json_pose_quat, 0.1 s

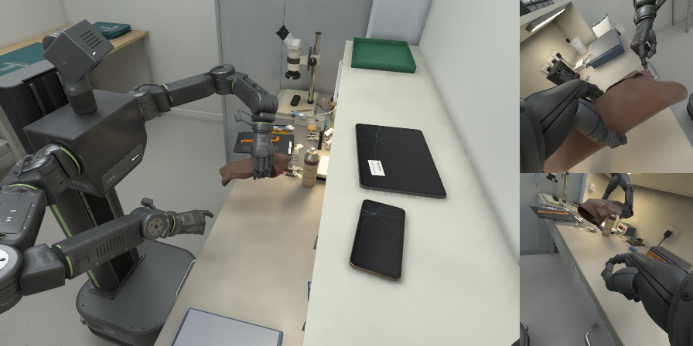R 400 -70 823, -13 38 -91, 74 66 17, 0, tips 28 65 79, 24 92 102, 5 34 53, -8 32 49, -18 31 46. L 514 132 918, -11 -5 -99, -40 92 0, 64, tips 15 1 104, 17 -79 104, 3 -72 105, -11 -72 102, -23 -85 87. Base. Camera 775 -613 1525, -25 75 -62, 95 32 1
{"right": {"position": [0.400, -0.070, 0.823], "rotation": [0.139, -0.386, -0.899, -0.152], "gripper": 0.000, "thumb": [0.028, 0.065, 0.079], "index": [0.024, 0.092, 0.102], "middle": [0.005, 0.034, 0.053], "ring": [-0.008, 0.032, 0.049], "little": [-0.018, 0.031, 0.046]}, "left": {"position": [0.514, 0.132, 0.918], "rotation": [0.059, 0.203, -0.977, 0.012], "gripper": 0.064, "thumb": [0.015, 0.001, 0.104], "index": [0.017, -0.079, 0.104], "middle": [0.003, -0.072, 0.105], "ring": [-0.011, -0.072, 0.102], "little": [-0.023, -0.085, 0.087]}, "base": [0.000, 0.000, 0.000]}

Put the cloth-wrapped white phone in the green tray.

{"right": {"rotation": [0.139, -0.385, -0.900, -0.152], "middle": [0.005, 0.034, 0.054], "ring": [-0.009, 0.032, 0.049], "little": [-0.018, 0.032, 0.046]}, "left": {"position": [0.514, 0.187, 0.957], "rotation": [0.061, 0.313, -0.948, 0.019], "gripper": 0.049, "thumb": [0.013, -0.016, 0.105], "index": [0.017, -0.066, 0.105], "middle": [0.003, -0.070, 0.105], "ring": [-0.011, -0.069, 0.102], "little": [-0.024, -0.084, 0.088]}}
